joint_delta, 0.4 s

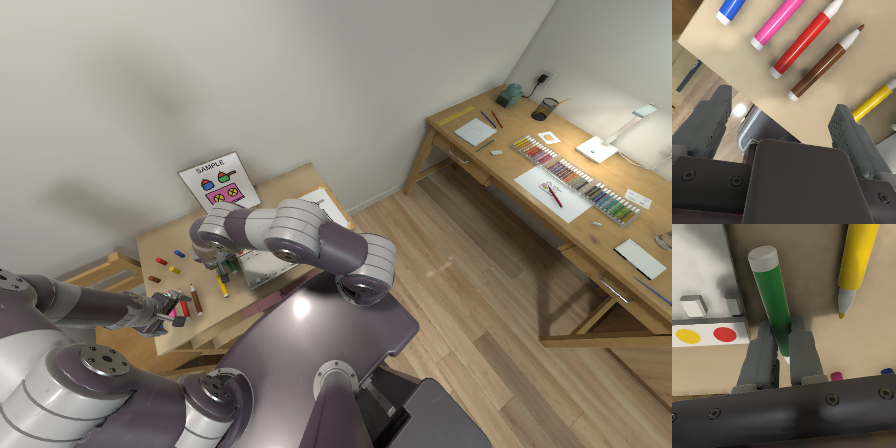R joints -36 58 38 52 -29 21 64, 499 81 28, 29 -1 -96, 2 100 0, 16. L joints 15 32 32 109 -8 -1 17, 393 277 110, 14 3 -99, 40 -92 3, 94. Torso joints 781. Base. Camera -7 -41 858, 36 -32 -88, -66 -75 0

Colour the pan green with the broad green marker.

R580403468673518423135485 L409520479406472593571437
